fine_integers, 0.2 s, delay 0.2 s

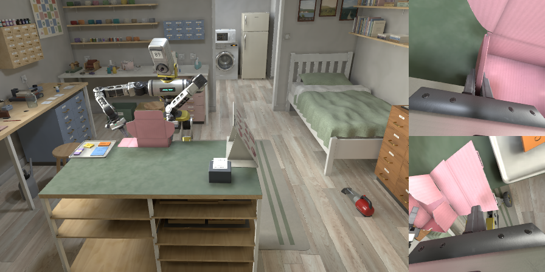R 351 -292 857, 3 45 -89, -27 -86 -44, 0. L 423 28 853, 58 -4 -81, -7 -100 0, 9. Base. Camera 2218 257 1704, -91 0 -42, 2 100 -3
35133,-29189,85676,-26509,3748,521,0,42306,2831,85315,29709,-1013,9521,862,0,0,0

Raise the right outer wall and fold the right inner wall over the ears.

33836,-34907,84279,-24892,5314,1044,0,42315,2898,84932,29780,-904,9422,518,2,0,0
